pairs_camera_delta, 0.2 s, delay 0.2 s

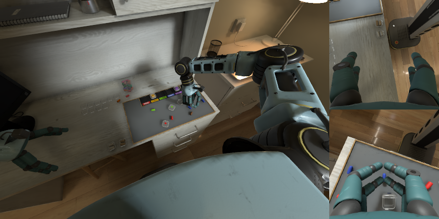R 162 -27 620, 34 78 53, -73 57 -38, 1, tips 19 -11 128, 19 7 127, -19 7 127, -19 -8 127. L -382 138 385, 41 41 81, 21 82 -52, 112, tips 19 66 131, 19 -66 131, -19 -66 131, -19 66 131. Base. Head -22 57. Camera 563, 0 -54 -84

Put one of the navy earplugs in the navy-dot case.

R: position x=+0 y=+1 z=+2 rotation rx=+0.2 ry=-0.1 rz=+0.0 grip=+17 thumb thumb_x=+0 thumb_y=-7 thumb_z=+3 index index_x=+0 index_y=+10 index_z=+4 middle middle_x=+0 middle_y=+10 middle_z=+4 ring ring_x=+0 ring_y=-9 ring_z=+4 | L: position x=+0 y=+0 z=+0 | base forward=+0 left=+0 turn_left=+0.0
